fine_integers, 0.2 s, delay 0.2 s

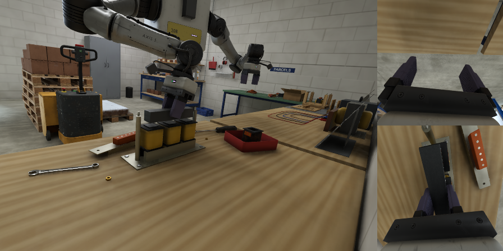R 489 -293 130, 5 -30 -95, -99 -16 0, 30. L 248 374 228, 0 0 -100, 0 -100 0, 94. Base. Camera 962 -583 252, -77 58 -27, 58 81 10
48878,-29276,13049,22272,-18866,3551,2985,24832,37389,22780,31414,4,-35,9400,0,0,0

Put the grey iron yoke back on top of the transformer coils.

49052,-29348,13122,22281,-18856,3579,16,24940,37344,22778,31410,1,-14,9400,8,1,3
